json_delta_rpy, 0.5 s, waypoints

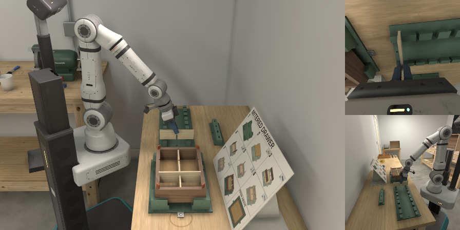R 313 -263 920, 29 -23 -93, 61 80 0, 5. Camera -509 -1266 1717, 55 68 -48, 78 -62 1

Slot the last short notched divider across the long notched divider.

{"arm": {"position": {"x": -33.5, "y": -44.1, "z": 73.0}, "rotation": {"roll": -1.8, "pitch": 2.0, "yaw": 0.2}, "grip": 0.00}}
